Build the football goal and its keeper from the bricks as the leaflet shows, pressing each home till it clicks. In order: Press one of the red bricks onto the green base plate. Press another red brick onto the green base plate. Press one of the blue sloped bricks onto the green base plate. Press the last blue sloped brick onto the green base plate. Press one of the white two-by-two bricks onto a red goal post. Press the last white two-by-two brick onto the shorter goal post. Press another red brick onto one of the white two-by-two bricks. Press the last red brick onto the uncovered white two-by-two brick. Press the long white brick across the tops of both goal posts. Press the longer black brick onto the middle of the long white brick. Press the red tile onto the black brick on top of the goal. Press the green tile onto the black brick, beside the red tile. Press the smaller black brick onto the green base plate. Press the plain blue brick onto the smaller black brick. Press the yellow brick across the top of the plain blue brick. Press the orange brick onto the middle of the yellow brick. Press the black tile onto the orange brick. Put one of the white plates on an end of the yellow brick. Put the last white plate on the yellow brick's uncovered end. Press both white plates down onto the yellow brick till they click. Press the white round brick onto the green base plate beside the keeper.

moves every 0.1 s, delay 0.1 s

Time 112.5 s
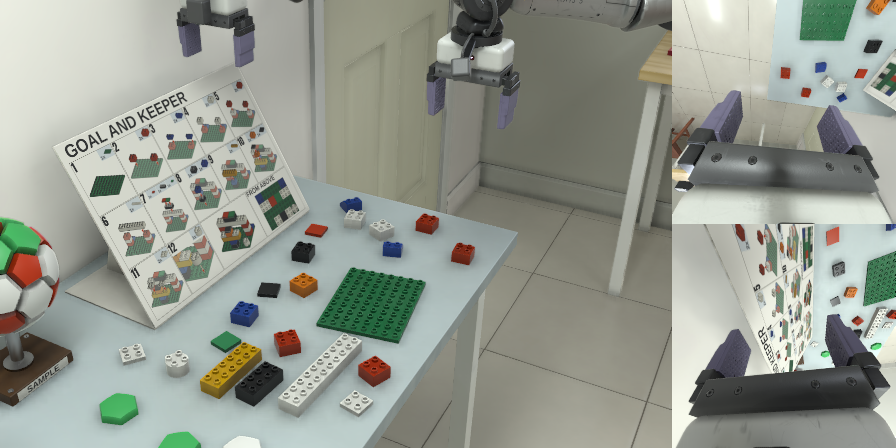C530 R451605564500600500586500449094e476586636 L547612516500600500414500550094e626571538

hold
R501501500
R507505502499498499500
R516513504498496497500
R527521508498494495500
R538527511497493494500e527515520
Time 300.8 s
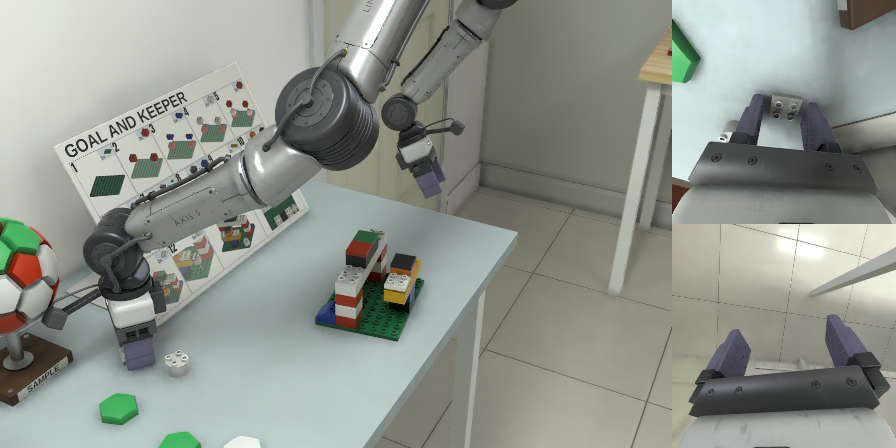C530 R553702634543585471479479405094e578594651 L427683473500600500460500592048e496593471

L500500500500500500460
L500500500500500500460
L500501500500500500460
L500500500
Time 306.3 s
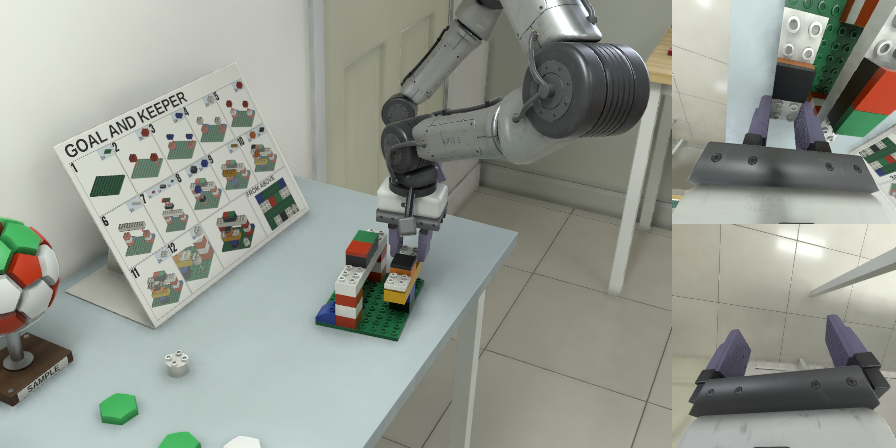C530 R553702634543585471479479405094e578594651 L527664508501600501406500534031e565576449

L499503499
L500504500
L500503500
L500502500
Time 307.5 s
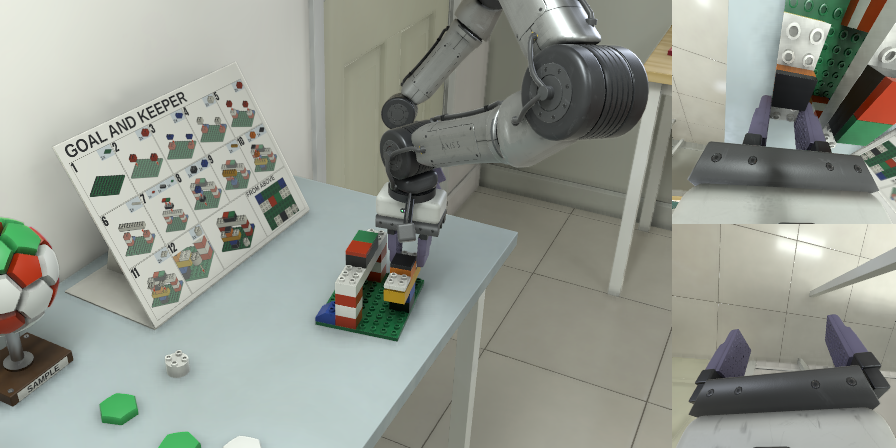C530 R553702634543585471479479405094e578594651 L527666507501600501406500534032e565577449

hold
hold
L500499500
L500495500
L500490500500501500512
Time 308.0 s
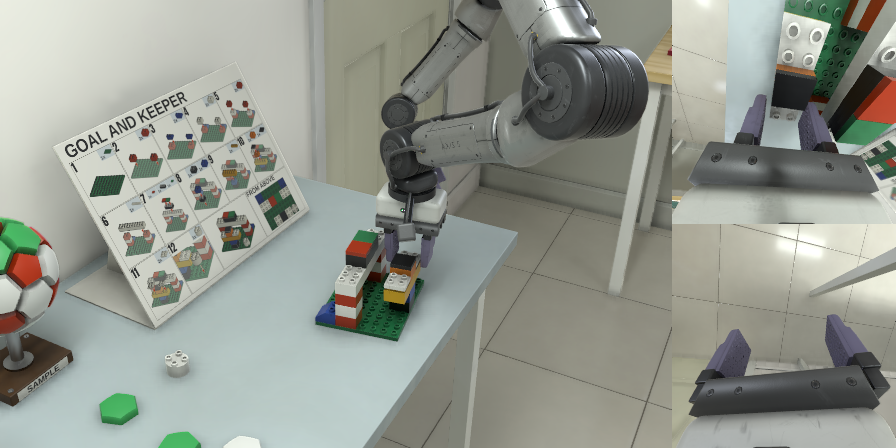C530 R553702634543585471479479405094e578594651 L527665507501600501406500534042e565577449

L500483500500503500500
L500477499500506500500
L500476498500511500500
L499480498500514500500
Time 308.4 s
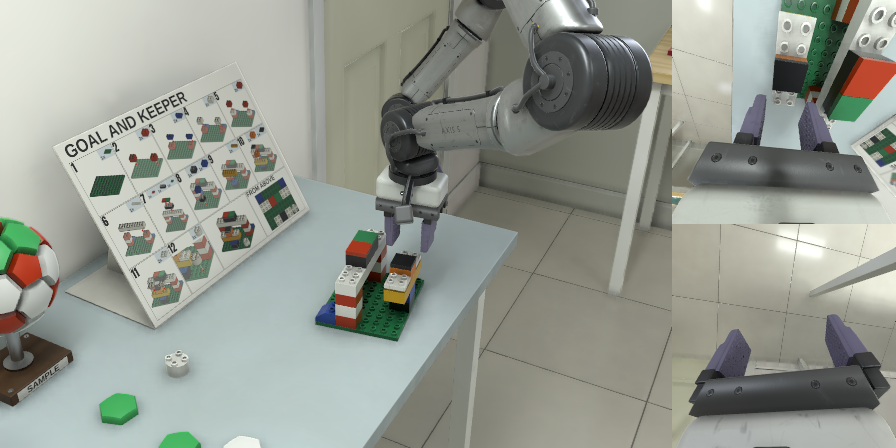C530 R553702634543585471479479405094e578594651 L527657507501600501408500540047e564573446

L499488498500516500500
L499494497500518500500e490493493
L499498496500518500500
L498500495500518500500
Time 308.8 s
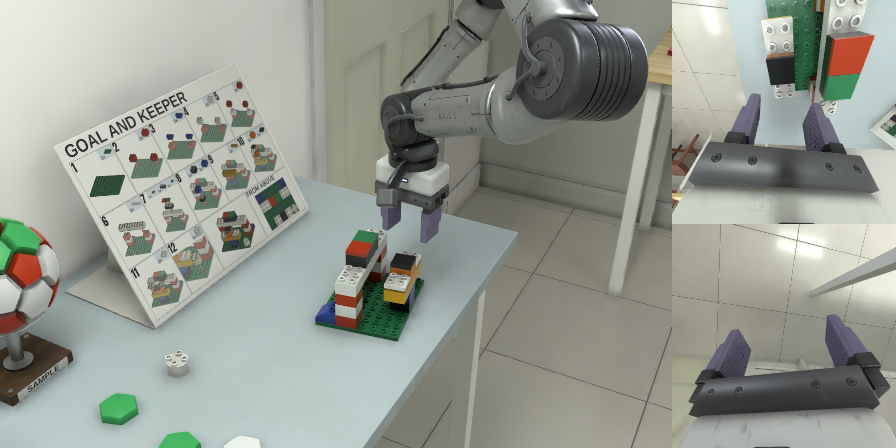C530 R553702634543585471479479405094e578594651 L526653506501600500421500561054e561568443

L499500496500518500500
L499500497500518500500
L499500497500518500500
L498500496500518500500
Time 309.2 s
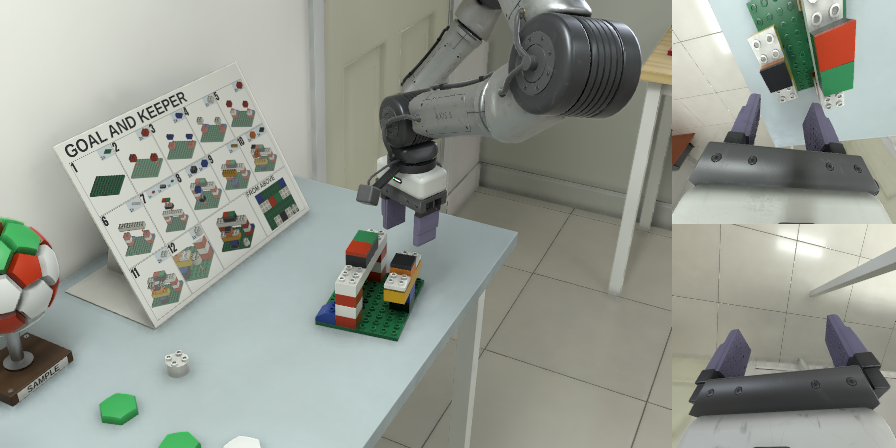C530 R553702634543585471479479405094e578594651 L526653505501600500440500580054e558567441

L498500496500518500500
L499500496500518500500
L499500496500518500500
L498500496500518500500
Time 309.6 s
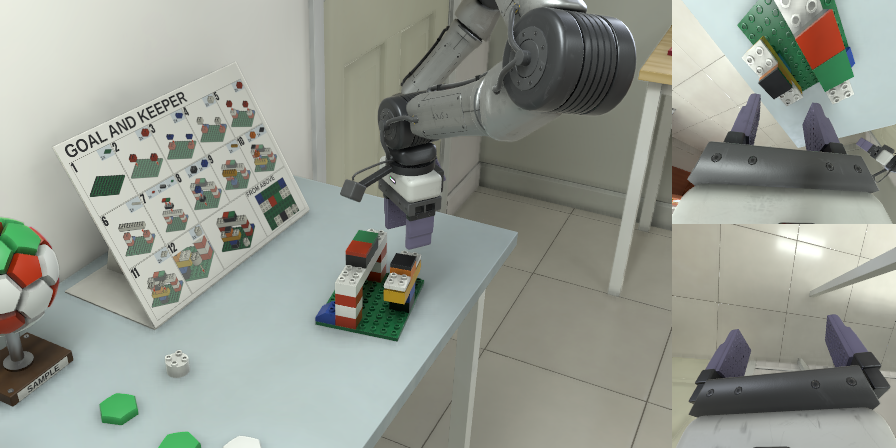C530 R553702634543585471479479405094e578594651 L525653503501600500464500593054e556565440

L498500496500518500500
L499500496500518500500
L499500496500518500500
L499500496500518500500
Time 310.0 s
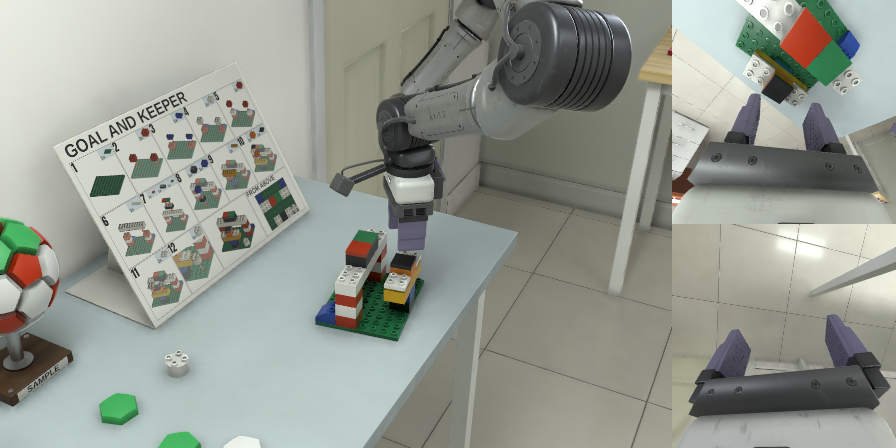C530 R553702634543585471479479405094e578594651 L524653501500600500490500599054e555564439

L499500496500517500500
L499501496500517500500
L499506497500517500500
L499511497500516500500
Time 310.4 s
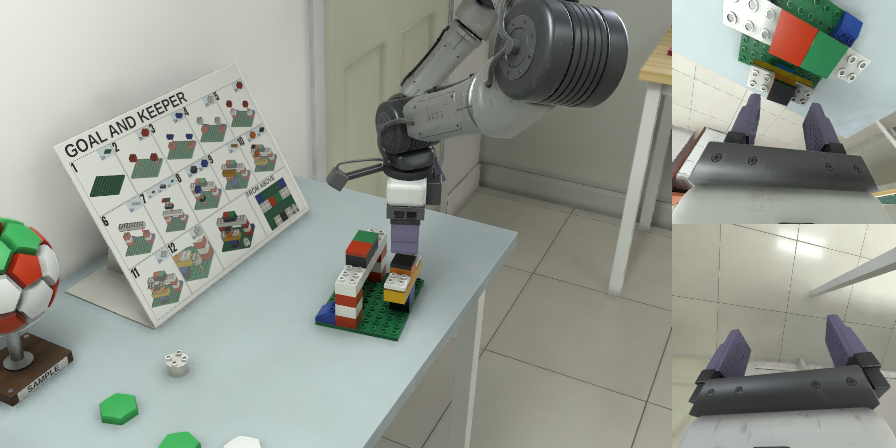C530 R553702634543585471479479405094e578594651 L524653499500600500516500599054e553562438

L499516499500513500500
L499519499500510500500
L500516500
L500511500500502500500
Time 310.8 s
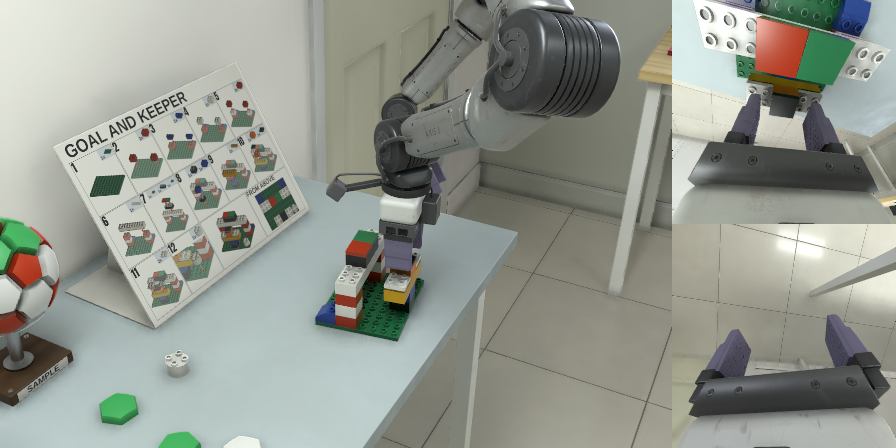C530 R553702634543585471479479405094e578594651 L523660499500600500533500594054e552565439

L500508500
L500507500
L500507500
L500508500
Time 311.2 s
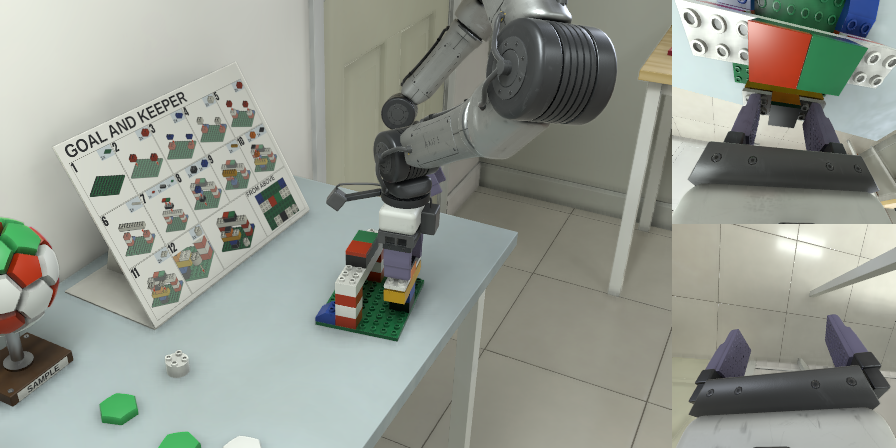C530 R553702634543585471479479405094e578594651 L523664499500600500534500594054e552568440

L500510500
L500513500
L500512500
hold
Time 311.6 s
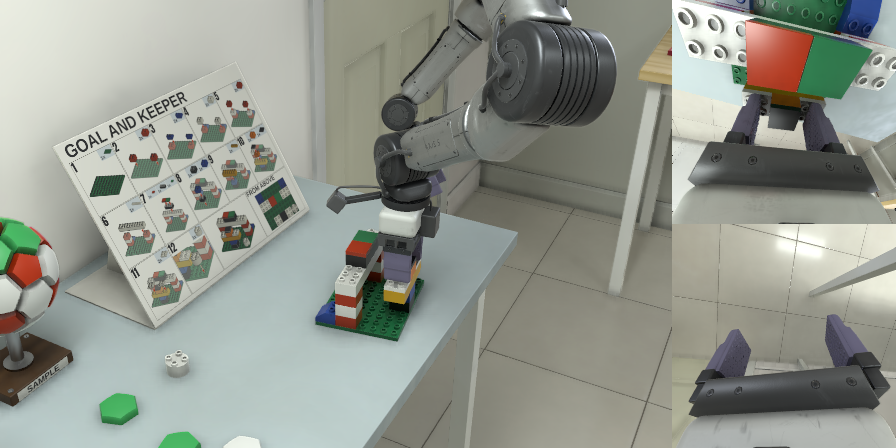C530 R553702633543585471479479405094e578594651 L523664499500600500534500594054e552569441

hold
L500515500
L500517500
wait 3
L500509500
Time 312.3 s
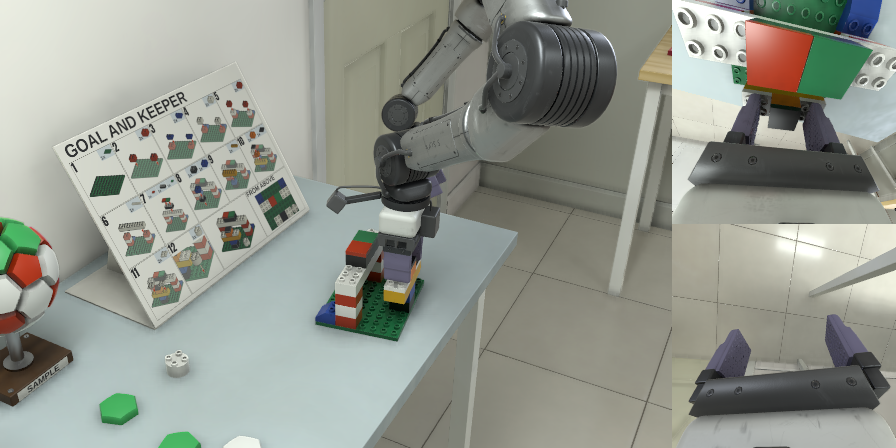C530 R553703633543585471479478405094e578594651 L523665499500600500534500594054e552569441

L500501500
L500495500
L500489500500500501494
L500478499
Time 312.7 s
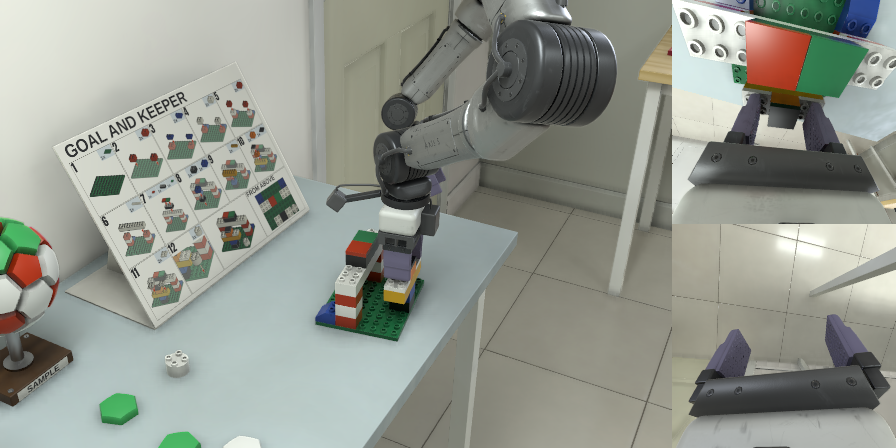C530 R553702634543585471479479405094e578595651 L523663499500600500534500594054e553568441

L499470499500498501500
L495467498501497501500
L490470496501495502500
L481480492501494503500
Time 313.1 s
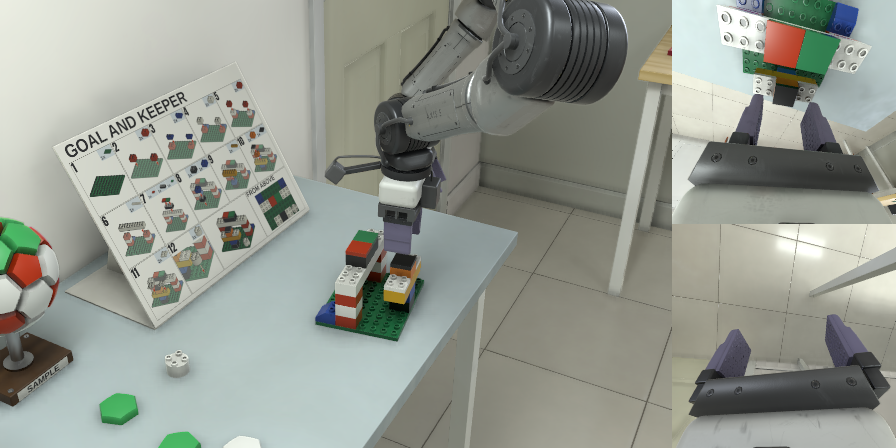C530 R553702634543585471479479405094e578594651 L522651498499600501531500595048e553561437

L472491488501493503500
L463503484501493503500e488498497
L457510480501493503500
L454514480501493504500
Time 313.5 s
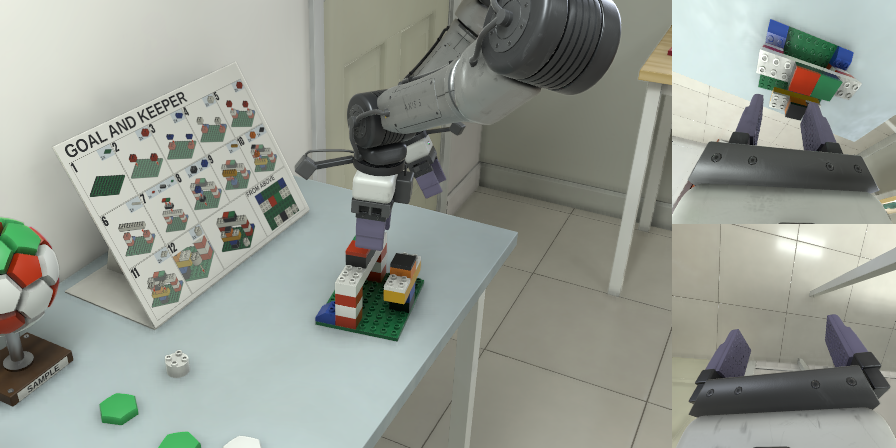C530 R553702634543585471479479405094e578594651 L509648493494600502521500598048e550556435

L455514480500493504500
L456514480500493503500
L455513479500493504500
L455513479500493504500
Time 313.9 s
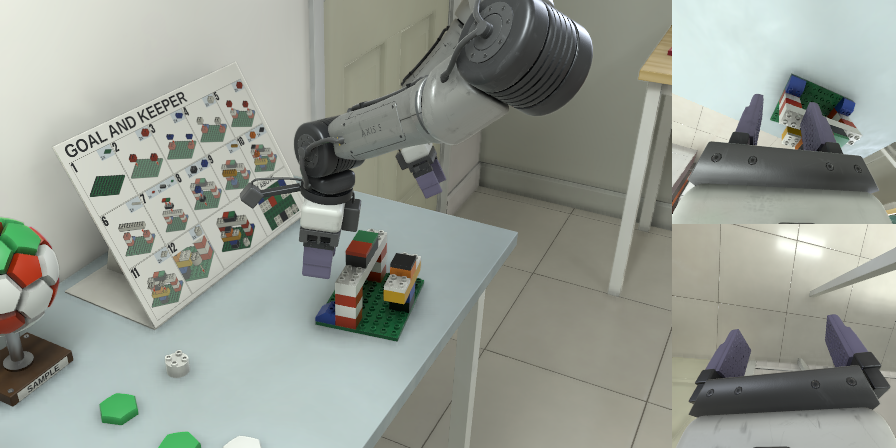C530 R553702634543585471479479405094e578594651 L490654484489599501511500599048e544561436

L455514480500493504500
L455514480500493504500
L455513480500493504500
L456513479500493503500
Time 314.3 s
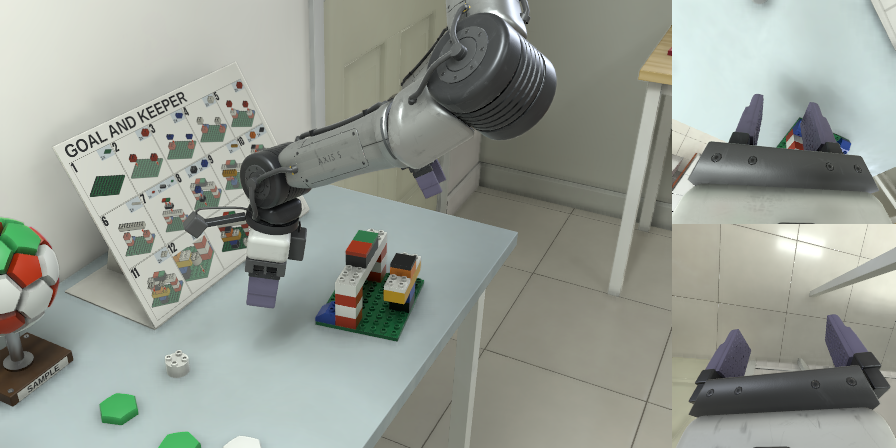C530 R553702634543585471479479405094e578594651 L470660475483599500500500600048e538569439

L456514479499493503500
L459515481499493504500
L464516484500494504500
L474518487499495503500
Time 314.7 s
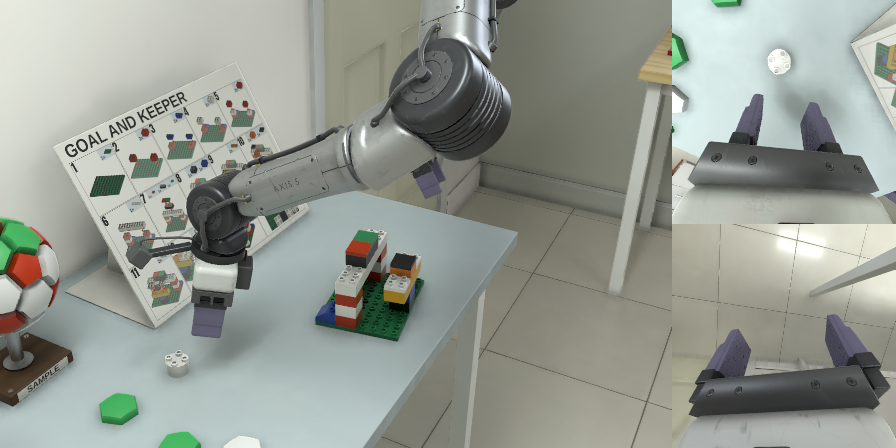C530 R553702634543585471479479405094e578594651 L452666467479598498490500599048e529577444

L482518491499496502500e485512510
L492515496499497501500
L497510499
L501506500
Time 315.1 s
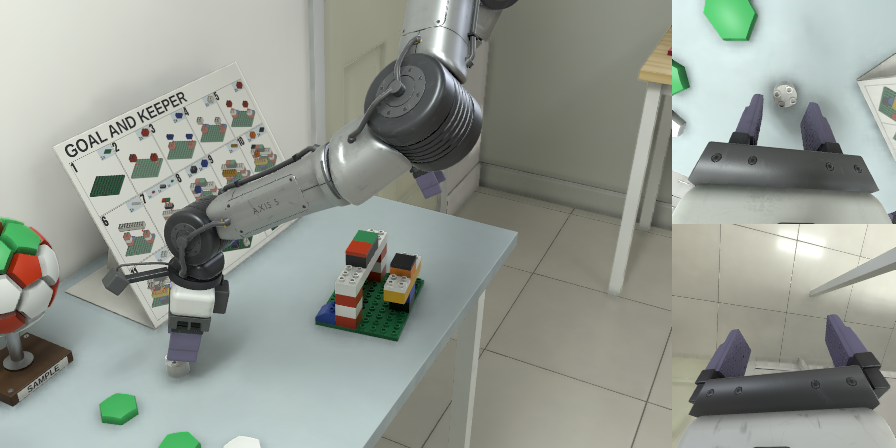C530 R553702634543585471479479405094e578594651 L445673464476597496485500599048e522582449

hold
hold
hold
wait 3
L500509501
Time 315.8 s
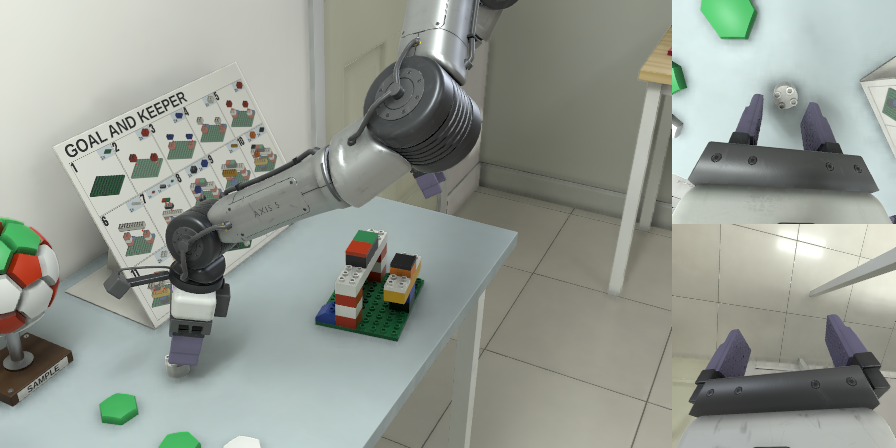C530 R553702634543585471479479405094e578594651 L446674464476597496485500599048e522583450

L500518501
L500519501
L500514500
L500507499
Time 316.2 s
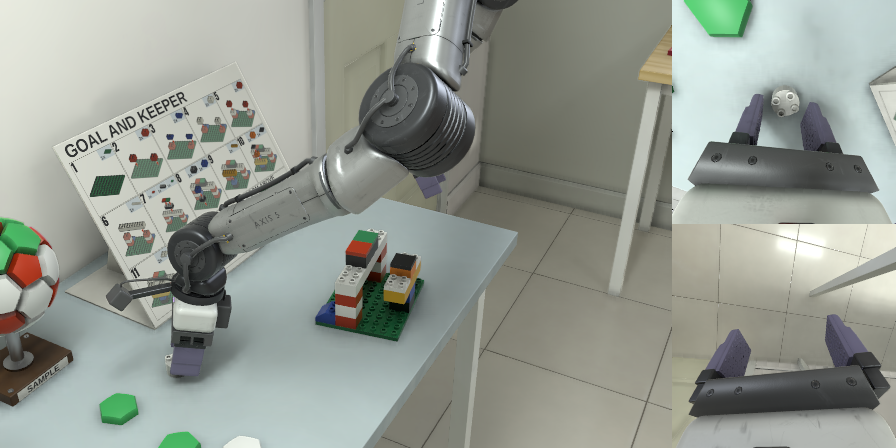C530 R553702634543585471479479405094e578594651 L446680464477597496485500599048e521586452

L500502500
hold
L500500500500500500460
L500500500500500500460
L500500500500500500460
hold
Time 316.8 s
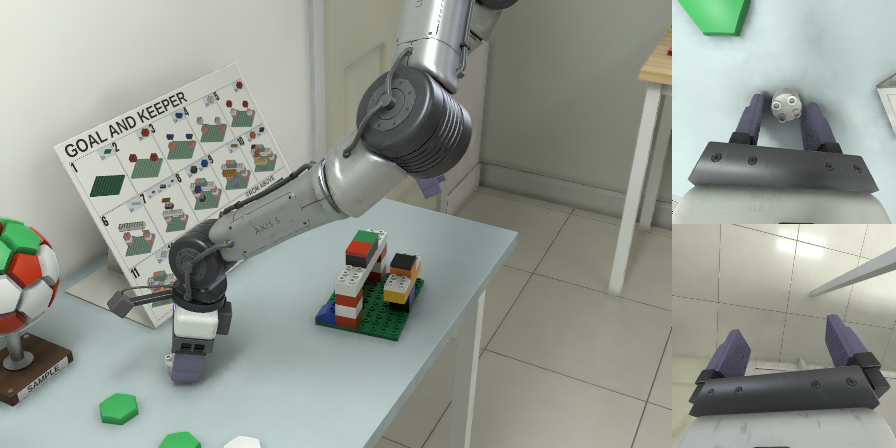C530 R553702634543585471479479405094e578594651 L446681464476597496485500599048e520587453

hold
L499500500500500500460
L499500500500500500467
L500500500
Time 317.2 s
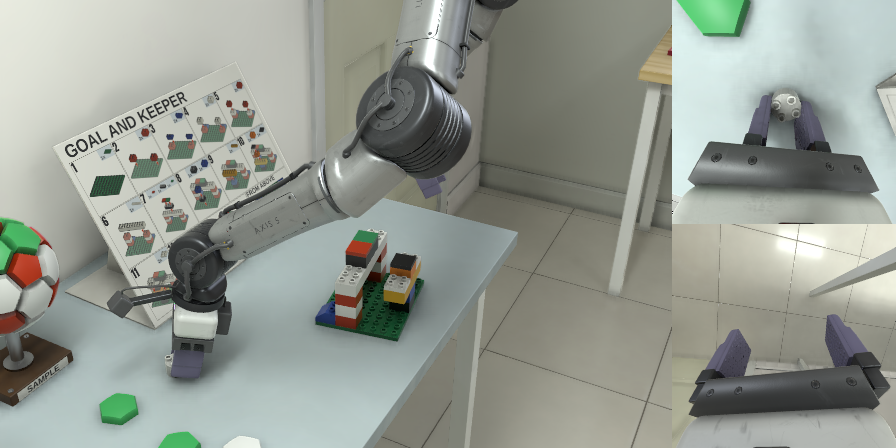C530 R553702634543585471479479405094e578594651 L445681464476597496485500599031e520587453

hold
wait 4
L500496500
L500490500
L502482501500499500500
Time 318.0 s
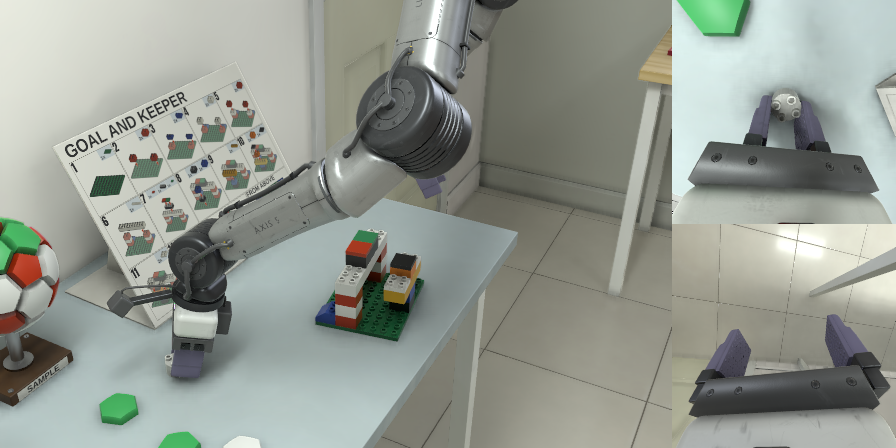C530 R553702634543585471479479405094e578594651 L446681464476597496485500599030e520587453

L505476503501498500500
L513473508500496500500
L522474513500495500500
L532478520500494500500
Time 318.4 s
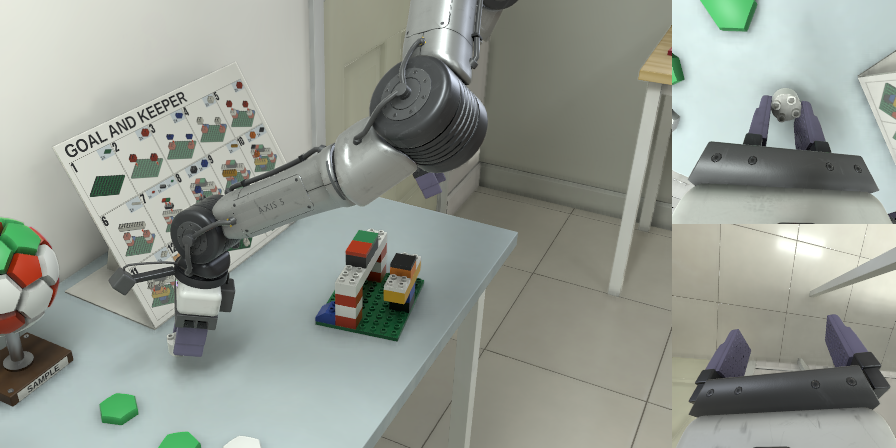C530 R553702634543585471479479405094e578594651 L448671466476597495482500598030e525582448

L538482524501494500500
L542485526501494500500
L543485527500493500500e524488493
L543485527500493500500e522488494
